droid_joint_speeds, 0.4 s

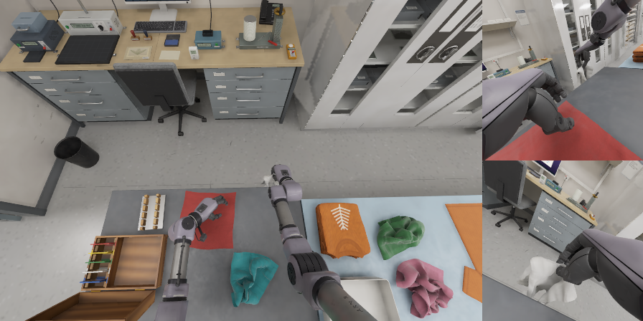R joints 13 -7 51 -4 -17 4, 550 -186 848, 18 10 -98, 98 -1 18, 0, tips 15 42 123, 21 55 125, 5 53 125, -12 43 56, -28 40 51. L joints -13 -4 92 54 -48 -51, 374 82 890, 8 -47 -88, -86 42 -30, 43, tips 15 -18 124, 23 -76 125, 5 -76 125, -11 -40 66, -27 -37 59. Torso joints 687. Base. Camera 220 -2 1777, 41 -1 -91, -3 -100 0

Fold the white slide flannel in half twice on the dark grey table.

[0.00, 0.03, 0.01, 0.09, -0.01, -0.07, 1.00, 0.000, 0.000, 0.000, 0.000, 0.000, 0.000, 0.000, 0.000, 0.000, 0.000, 0.000, 0.000, 0.000, 0.000, 0.000, 0.00, 0.00, 0.00, 0.00, 0.00, 0.00, 0.55, 0.000, 0.000, 0.000, 0.000, 0.000, 0.000, 0.000, 0.000, 0.000, 0.000, 0.000, 0.000, 0.000, 0.000, 0.000, 0.000, 0.000, 0.000, 0.000]
